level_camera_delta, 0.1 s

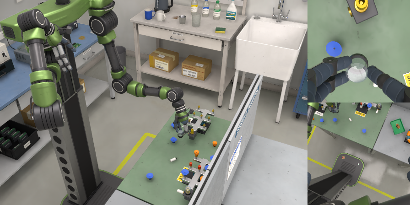R -369 680 1213, 39 92 5, 1 5 -100, 126, tips 0 -75 146, 12 74 147, -12 74 147. L 116 1302 1428, -2 100 2, 54 3 -84, 20, tips 0 18 145, 12 -18 147, -12 -19 146. Base. Camera 2285, -2 61 80, 100 3 0

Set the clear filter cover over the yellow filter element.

R500500500500500500500 L541486524501480500485t500488496i500510497m500508497 B500500500
